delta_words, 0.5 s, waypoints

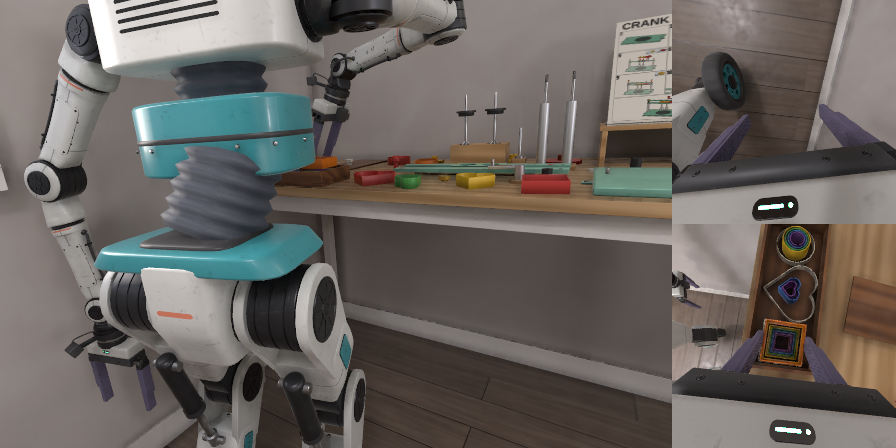R -58 92 1124, -35 91 23, 56 0 83, 75. L -567 628 786, 0 100 0, -95 0 31, 128. Base. Camera 988, -2 26 97, 100 7 0

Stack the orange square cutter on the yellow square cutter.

R left 1 down 24 away 1 tipaway 0 close 4 L right 0 B500500500
